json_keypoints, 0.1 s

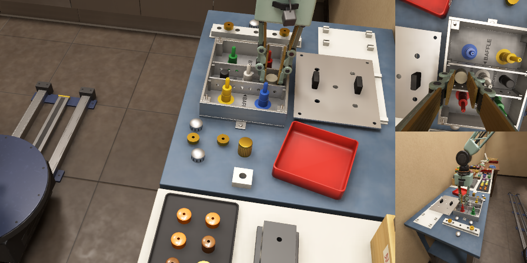R 960 65 57, 0 0 -100, -100 0 0, 29. Camera 916 -806 782, -10 66 -74, 99 17 1
{"arm": {"points": [960.6, 65.0, 177.0, 985.0, 64.7, 57.0, 935.6, 64.8, 57.1]}}

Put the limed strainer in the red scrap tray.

{"arm": {"points": [960.7, 65.0, 177.0, 970.4, 64.7, 56.9, 950.4, 64.8, 57.0]}}
